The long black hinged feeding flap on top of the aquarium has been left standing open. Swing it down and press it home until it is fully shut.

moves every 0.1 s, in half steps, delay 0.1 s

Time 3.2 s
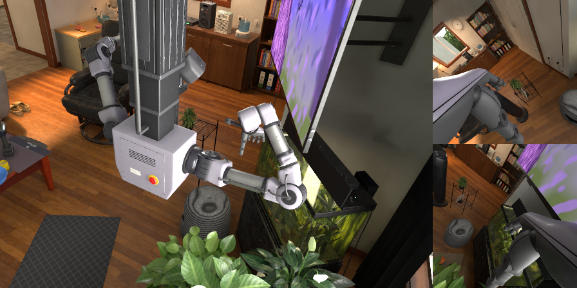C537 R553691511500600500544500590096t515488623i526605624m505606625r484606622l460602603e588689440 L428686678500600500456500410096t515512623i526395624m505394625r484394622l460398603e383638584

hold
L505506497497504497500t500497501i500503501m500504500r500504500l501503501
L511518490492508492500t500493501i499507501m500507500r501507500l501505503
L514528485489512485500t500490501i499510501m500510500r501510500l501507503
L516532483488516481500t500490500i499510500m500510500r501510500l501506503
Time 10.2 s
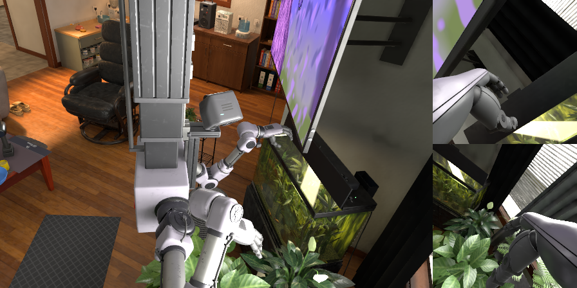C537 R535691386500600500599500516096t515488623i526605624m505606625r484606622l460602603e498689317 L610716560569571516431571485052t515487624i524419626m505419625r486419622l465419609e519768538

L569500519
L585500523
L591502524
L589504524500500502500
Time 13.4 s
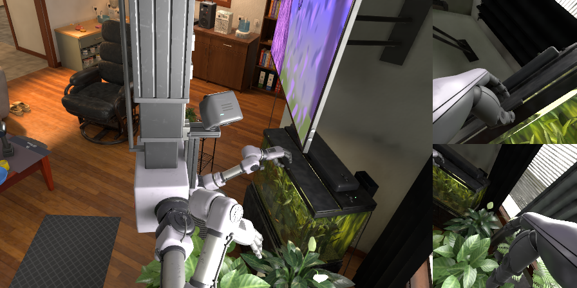C537 R535691386500600500599500516096t515488623i526605624m505606625r484606622l460602603e498689317 L621754564569571516431571485029t515476625i522431626m505432625r487431622l467430609e504777532

L498522500
L500514500
hold
hold
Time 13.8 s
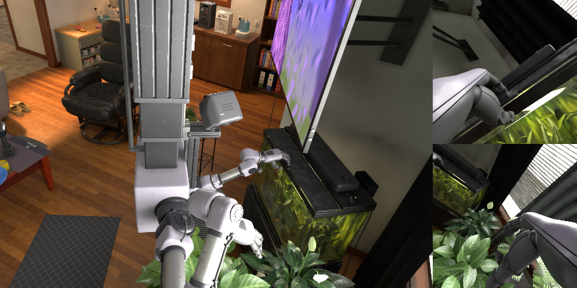C537 R535691386500600500599500516096t515488623i526605624m505606625r484606622l460602603e498689317 L619757564569570516431571485030t515475625i522431626m505430625r487431622l467430609e501779532

hold
L496492499t500503500i500497500m500499501r500496500l499497500
L488474497t500507499i501493499m500495500r499493500l499494500
L473452493500500502500t500510500i501490500m500491500r499490500l498491500
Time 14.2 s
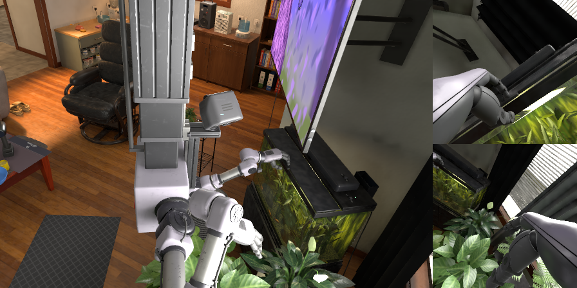C537 R535691386500600500599500516096t515488623i526605624m505606625r484606622l460602603e498689317 L619756564569571516431571485033t515477625i523429626m505429626r487429622l467428609e501779532

L455438491499500504500t500511500i501490500m500489500r499490500l498492500
L439432487499500506500t500511500i501490500m500489500r499490500l498490500
L432432485499500506500t500511500i501490500m500489500r499490500l498490500
L428436483t500508500r499492500
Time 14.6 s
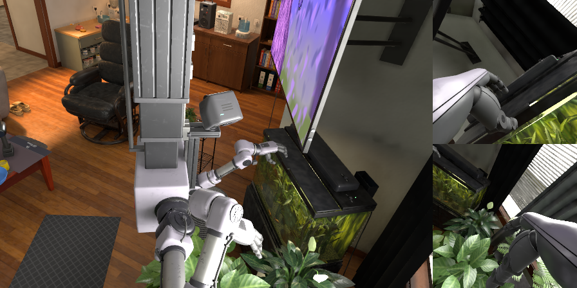C537 R535691386500600500599500516096t515488623i526605624m505606625r484606622l460602603e498689317 L606741561567573515429569484063t515492624i524414625m505414626r486414622l464413609e499778536

L432442483499500504500
L444454486499500504500l500499500
L459468492
L479484495
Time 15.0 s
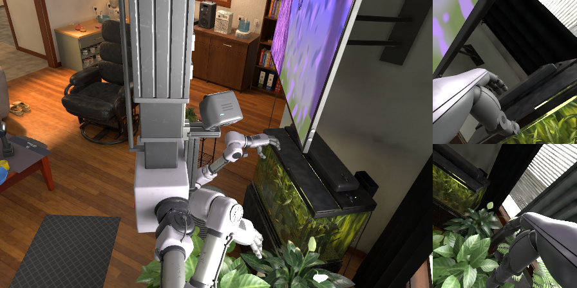C537 R535691386500600500599500516096t515488623i526605624m505606625r484606622l460602603e498689317 L593731558565574515428567483071t515496624i524411625m505410626r485410622l463410609e497777541

hold
hold
hold
hold
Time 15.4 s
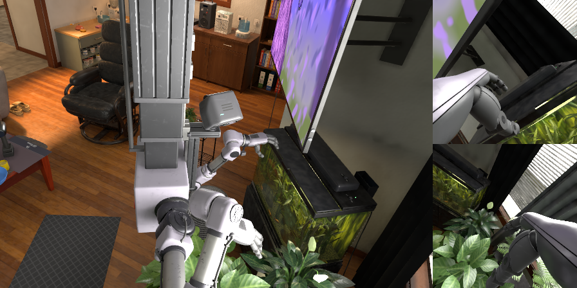C537 R535691386500600500599500516096t515488623i526605624m505606625r484606622l460602603e498689317 L593730558565574515428567483071t515497624i524411625m505410626r485410622l463410609e497777542

hold
hold
hold
hold
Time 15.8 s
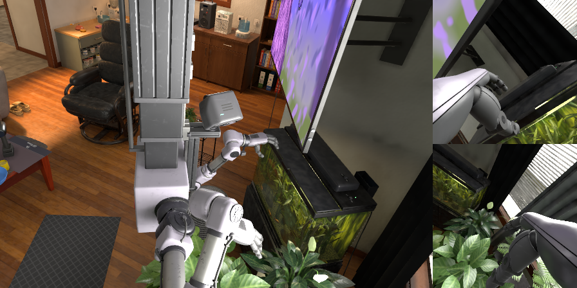C537 R535691386500600500599500516096t515488623i526605624m505606625r484606622l460602603e498689317 L593730558565574515428567483071t515497624i524411625m505410626r485410622l463410609e497777542

hold
hold
hold
hold
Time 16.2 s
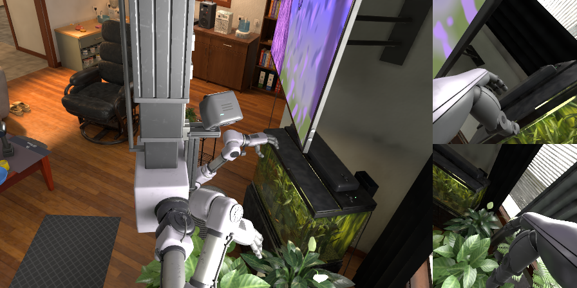C537 R535691386500600500599500516096t515488623i526605624m505606625r484606622l460602603e498689317 L593730558565574515428567483071t515497624i524411625m505410626r485410622l463410609e497777542

done
